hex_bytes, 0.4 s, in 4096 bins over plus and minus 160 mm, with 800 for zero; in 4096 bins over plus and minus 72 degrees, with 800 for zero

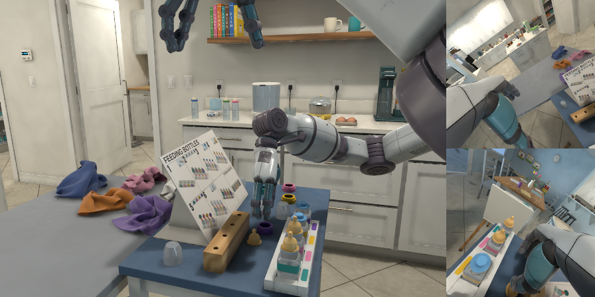R 117 408 897, 1 100 -1, -35 -1 -94, 58, tips 21 19 153, 30 97 155, 6 97 154. L -13 -32 602, 0 100 0, 96 0 -29, 119, tips 22 14 152, 30 -130 154, 6 -130 154. Base. Camera 535, 0 25 97, 100 2 0

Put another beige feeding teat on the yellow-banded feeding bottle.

670718AA580F7F760C837800800800800800800800800800800800800800800800000800800800800800800800800800800800800
